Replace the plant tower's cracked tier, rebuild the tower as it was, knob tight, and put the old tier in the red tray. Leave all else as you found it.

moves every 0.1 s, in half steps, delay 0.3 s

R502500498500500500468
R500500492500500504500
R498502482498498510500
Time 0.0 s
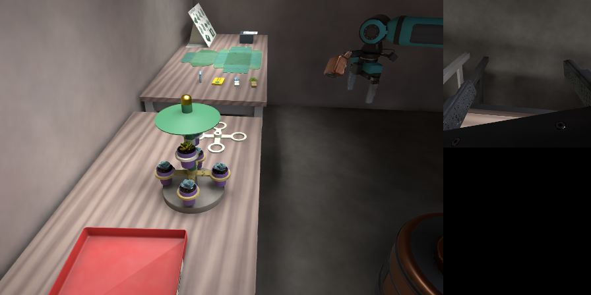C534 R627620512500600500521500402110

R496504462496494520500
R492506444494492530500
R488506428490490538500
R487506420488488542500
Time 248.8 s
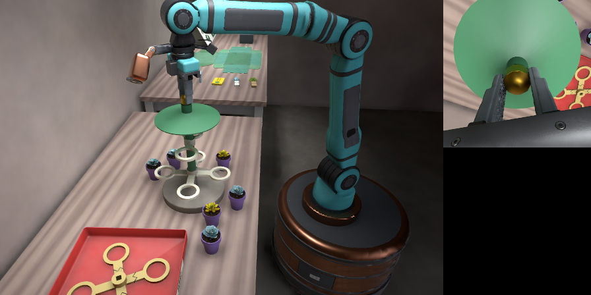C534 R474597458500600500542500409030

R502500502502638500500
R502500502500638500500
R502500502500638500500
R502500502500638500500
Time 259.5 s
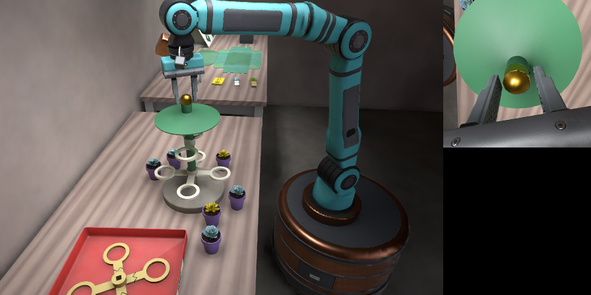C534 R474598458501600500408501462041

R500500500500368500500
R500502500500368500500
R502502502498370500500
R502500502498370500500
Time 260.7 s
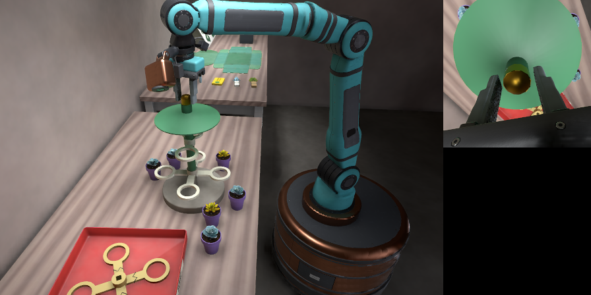C534 R474598458500600501594501465041

R502500500500370498500
R502500500500376498500
R502502502500414500500
R502502500500456500500
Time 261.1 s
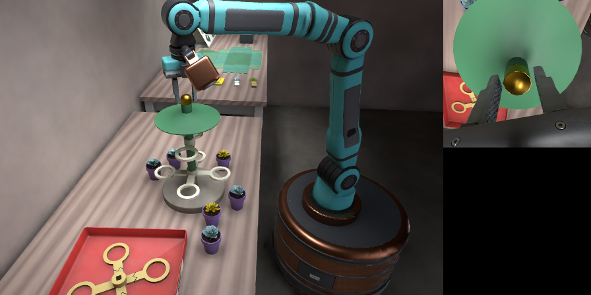C534 R474598458499600500591501542041

hold
R502500500502498500460
hold
hold
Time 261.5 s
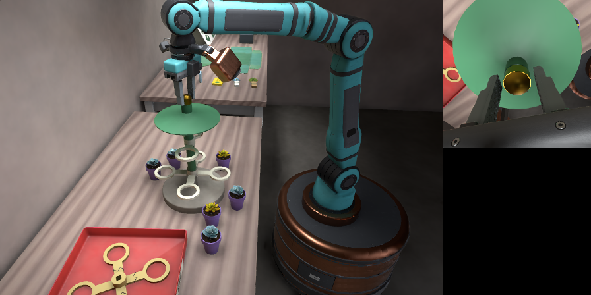C534 R474598458499600499554501584041

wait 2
R502504502
R502508502500508500500
R502510502500546500500
R502510500500588500500
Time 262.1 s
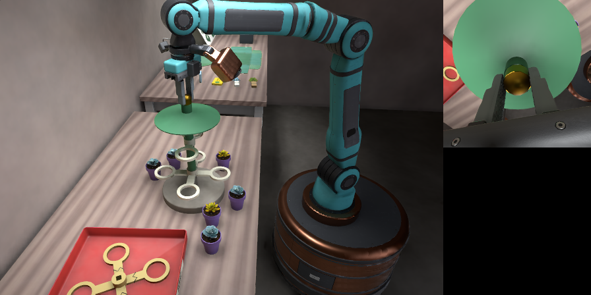C534 R474598458500600500553500585030

R502512500500620500500
R502512500500630500500
R502514500500634500500
R502514500500634500500
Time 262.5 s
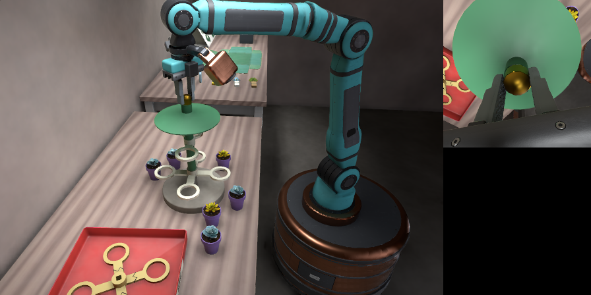C534 R474598458500600500577500564030

R502516502500634500500
R502516502500634500500
R502518502500634500500
R502518500500634500500
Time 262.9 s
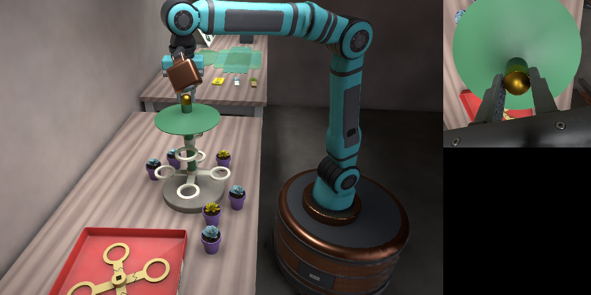C534 R474598458500600500599500490030

R502520500500634500500
R502520500500634500500
R502522502500634500500
R502522502502634500500
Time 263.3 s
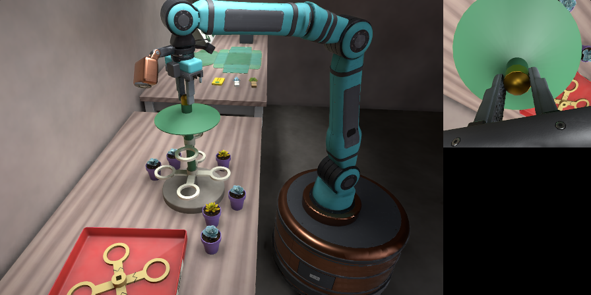C534 R474598458500600500562500421030

R502522502502634500500
R502524502502634498500
R502524502502634498500
R502526502500626498500
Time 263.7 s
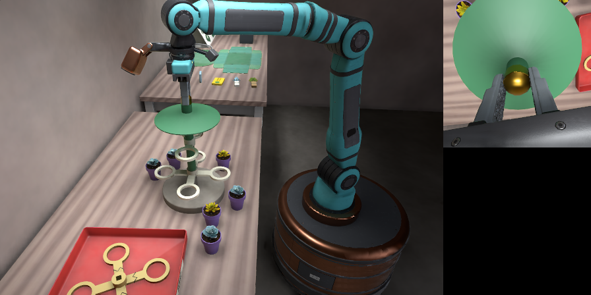C534 R474598458500600500486500401030

R502526502500590498500
hold
hold
R502524502502504498500
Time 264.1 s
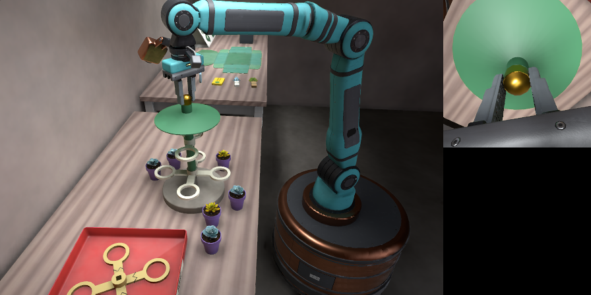C534 R474598458499600500421499439030

hold
hold
R502524502500526498500
R502524502500554498500
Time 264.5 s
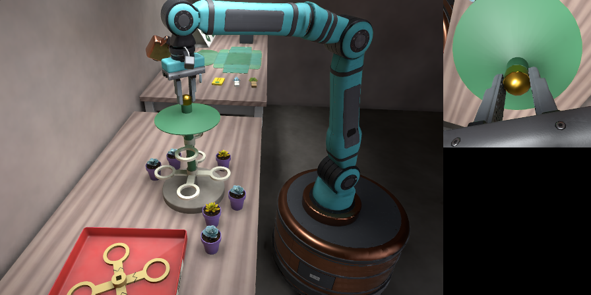C534 R474598458500600500414500449030

R502524502500576498500
R502524502500576498500
R502524502502554498500
R502524502502528498500
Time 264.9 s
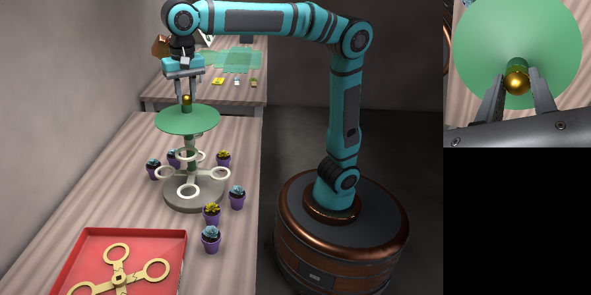C534 R474598458500600499406500466030

hold
hold
hold
R502524502500518498500
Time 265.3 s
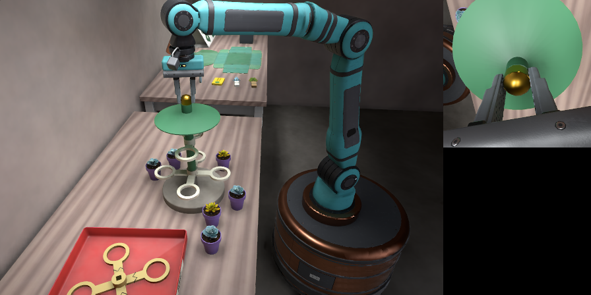C534 R474598458500600500400500495030

R502524502500536498500
R502524502500550498500
R502524502500550498500
R502524502500536498500
hold
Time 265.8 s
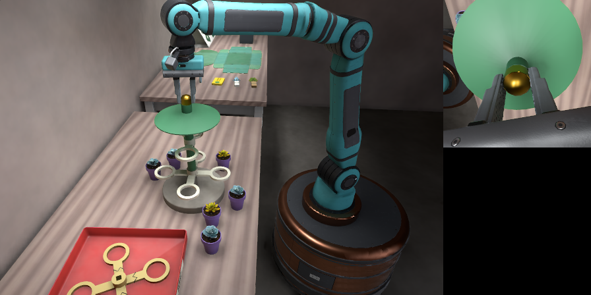C534 R474598458500600500400500503030

hold
hold
R502524502502520498500
R502522502502532498500
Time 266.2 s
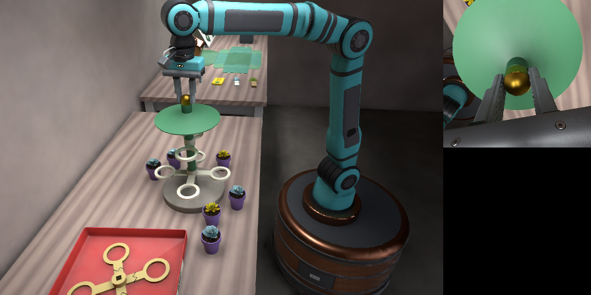C534 R474599458500600499403500524030

R502522502502532500500
hold
hold
R502522502500508498500
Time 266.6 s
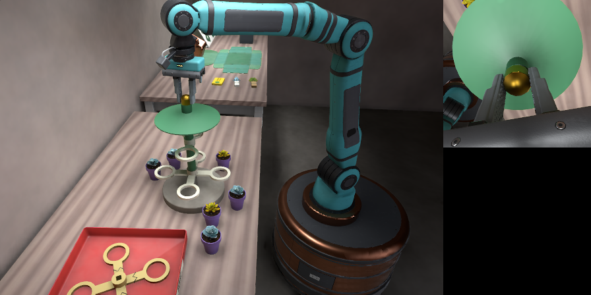C534 R474599458500600500405500531029

R502522502500506498500
hold
R502520502
R502512502
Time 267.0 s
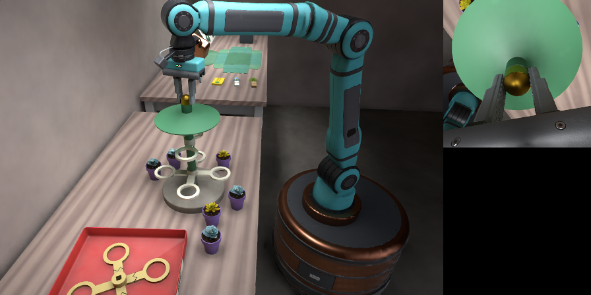C534 R474599458500600500407500537029

R502502502500504498521
R502500502
R504498502500504500500
hold
R504496500
